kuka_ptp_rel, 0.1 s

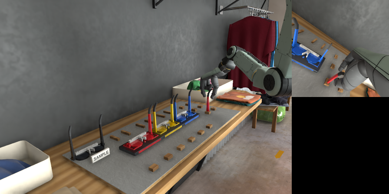R joints 23 7 102 24 -76 -37, 598 -114 121, 6 1 -100, 97 25 6, 14, tips 19 32 149, 20 79 150, 8 52 90, -13 48 79. Torso joints 774. Base. Camera -265 715 436, 86 -44 -26, -47 -88 -5

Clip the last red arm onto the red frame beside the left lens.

PTP_REL {A1 0.08, A2 0.04, A3 -0.23, A4 0.07, A5 0.14, A6 -0.15}
GRIP(14.7)
